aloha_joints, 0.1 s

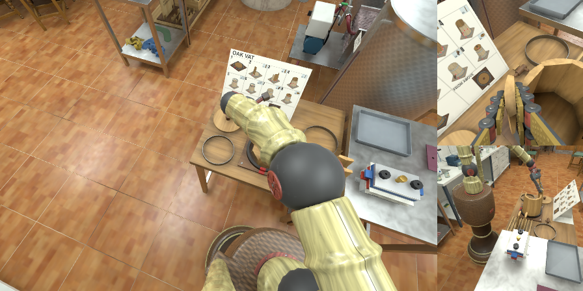R joints -47 -3 80 53 123 -54 120, 581 319 1016, 61 -34 -72, -56 -82 -8, 14. Torso joints 290. Base. Camera 29 230 1760, 37 23 -90, 53 -85 0
[-0.824, -0.047, 1.392, 0.931, 2.146, -0.942, 2.103, 0.11, 0.290, 0.000, 0.000, 0.000]

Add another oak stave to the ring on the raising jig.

[-0.820, -0.070, 1.417, 0.952, 2.130, -0.929, 2.129, 0.00, 0.290, 0.000, 0.000, 0.000]
